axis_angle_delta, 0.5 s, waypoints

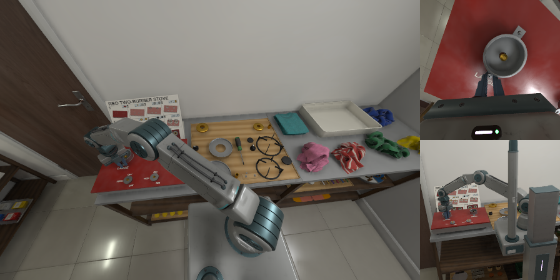R 412 576 91, -1 1 -100, 63 -78 -1, 12. Base. Camera 0 144 758, 63 -6 -78, -9 -100 0

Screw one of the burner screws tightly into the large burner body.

position: -0.1 0.2 0.0; rotation: 0.00 0.00 -1.00 25.9; gripper: 0.0
base: 0.0 0.0 0.0
